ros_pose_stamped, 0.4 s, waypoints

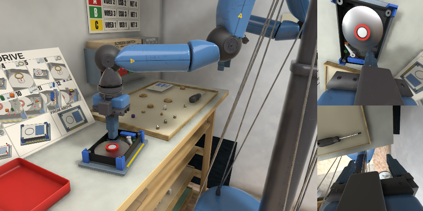R 220 -227 152, 0 0 -100, -6 -100 0, 94. L 374 447 40, 1 0 -100, 98 22 1, 0. Base. Camera -31 899 360, 45 -82 -36, -87 -49 2
right_pose: {position: {x: 0.2197, y: -0.2266, z: 0.1523}, orientation: {x: 1.000, y: -0.028, z: 0.000, w: 0.001}}
right_gripper: {position: 0.0940}
left_pose: {position: {x: 0.3736, y: 0.4468, z: 0.0402}, orientation: {x: 0.624, y: 0.782, z: 0.003, w: 0.002}}
left_gripper: {position: 0.0000}
base: {forward: 0.0000, left: 0.0000, turn_left: 0.000}

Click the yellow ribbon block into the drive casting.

right_pose: {position: {x: 0.2203, y: -0.2259, z: 0.1525}, orientation: {x: 1.000, y: -0.028, z: -0.001, w: 0.002}}
left_pose: {position: {x: 0.3739, y: 0.4471, z: 0.0467}, orientation: {x: 0.623, y: 0.782, z: 0.001, w: 0.002}}
base: {forward: 0.0002, left: -0.0001, turn_left: 0.000}
